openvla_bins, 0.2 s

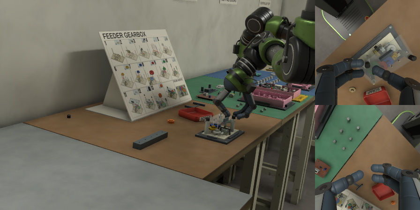R 302 -82 1530, -9 96 25, 25 27 -93, 15, tips 0 -16 130, 12 15 131, -12 15 130. L 229 39 1297, -12 96 25, -96 -6 -26, 15, tips 0 18 129, 12 -16 131, -12 -13 130. Base. Camera 391, 9 -96 -25

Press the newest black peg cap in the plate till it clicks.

128 128 128 128 128 128 30 128 128 128 128 128 128 128 128 128 129 124 126 126 136 139 31 128 127 128 128 128 128 128 127 128 128 128 128
